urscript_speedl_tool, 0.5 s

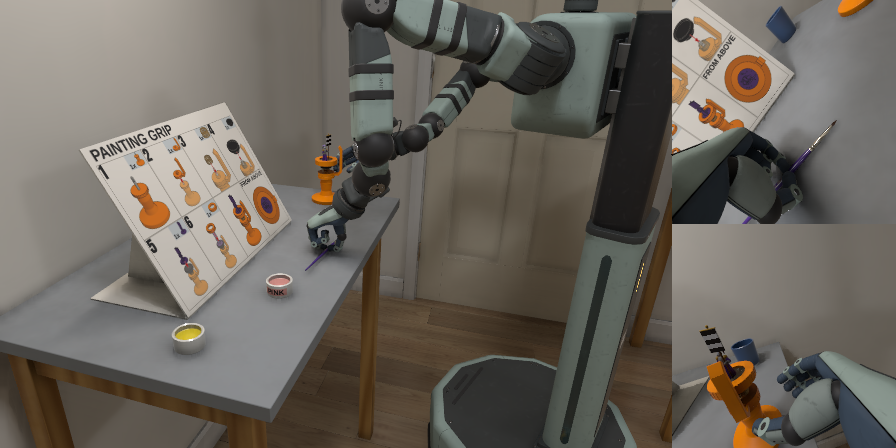R 19 379 1252, -69 44 -58, -64 2 77, 46, tips 13 10 105, 17 68 106, 3 68 105, -11 69 102. L -18 459 920, 1 100 0, 92 -1 -39, 0, tips 15 -31 90, 16 -44 91, 6 -38 53, -9 -36 47. Base. Camera 1258, 0 40 92, 100 0 0

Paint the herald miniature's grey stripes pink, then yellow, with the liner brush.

speedl(in_tool([0.000, 0.000, 0.000, 0.00, 0.00, 0.00]), a=5) # right
rq_move(110) # right
set_thumb([0.000, 0.000, 0.000]) # right
set_index([0.000, 0.000, 0.000]) # right
set_middle([0.000, 0.000, 0.000]) # right
set_ring([0.000, 0.000, 0.000]) # right
speedl(in_tool([0.001, 0.000, -0.047, 0.00, 0.00, 0.00]), a=5) # left
rq_move(255) # left
set_thumb([0.000, 0.000, 0.000]) # left
set_index([0.000, 0.000, 0.000]) # left
set_middle([0.000, 0.000, 0.000]) # left
set_ring([0.000, 0.000, 0.000]) # left
set_base([0.000, 0.000, 0.000])
